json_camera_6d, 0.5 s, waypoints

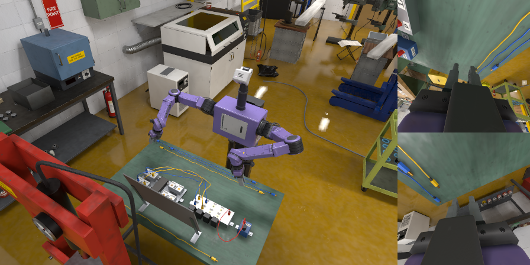R -342 62 1886, -37 61 70, -68 34 -65, 26. L 275 317 1613, 28 85 44, 31 -51 80, 26. Base. Camera 2244, 2 -77 -64
{"right": {"position": [-0.342, 0.062, 1.886], "rotation": [0.638, 0.713, -0.291, -0.678, 0.339, -0.652], "gripper": 0.026}, "left": {"position": [0.275, 0.317, 1.613], "rotation": [-0.908, 0.082, 0.412, 0.315, -0.515, 0.797], "gripper": 0.026}, "base": [0.000, 0.000, 0.000]}

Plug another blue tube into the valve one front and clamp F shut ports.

{"right": {"position": [-0.325, 0.047, 2.026], "rotation": [0.532, 0.806, 0.259, -0.502, 0.547, -0.670], "gripper": 0.026}, "left": {"position": [0.367, 0.315, 1.730], "rotation": [-0.579, 0.392, 0.715, 0.476, -0.549, 0.687], "gripper": 0.026}, "base": [0.000, 0.000, 0.000]}
